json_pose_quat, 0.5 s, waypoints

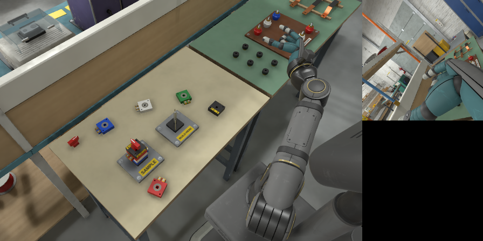R 327 -176 453, 99 10 8, 11 -99 -8, 52, tips 13 -5 104, 13 83 105, 5 36 63. Base. Camera 8 452 950, 43 -38 -82, -65 -76 1
{"arm": {"position": [0.327, -0.176, 0.453], "rotation": [0.067, -0.678, -0.006, -0.732], "gripper": 0.052, "thumb": [0.013, -0.005, 0.104], "index": [0.013, 0.083, 0.105], "middle": [0.005, 0.036, 0.063]}, "base": [0.000, 0.000, 0.000]}

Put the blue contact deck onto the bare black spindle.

{"arm": {"position": [0.405, -0.085, 0.453], "rotation": [0.125, -0.711, -0.081, -0.687], "gripper": 0.036, "thumb": [0.013, -0.001, 0.104], "index": [0.013, 0.079, 0.105]}}
